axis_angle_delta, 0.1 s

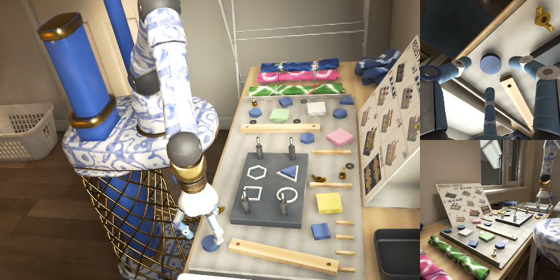R 298 -385 61, 0 -1 -100, 94 33 0, 66, tips 0 -41 147, 36 21 146, -35 20 147. Base. Camera 604 -1027 830, -29 76 -58, 96 23 -18

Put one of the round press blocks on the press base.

position: 0.3 0.0 -0.7; gripper: 5.8; thumb: 0.0 0.5 0.0; index: -0.4 -0.2 0.0; middle: 0.4 -0.2 0.0
base: 0.0 0.0 0.0
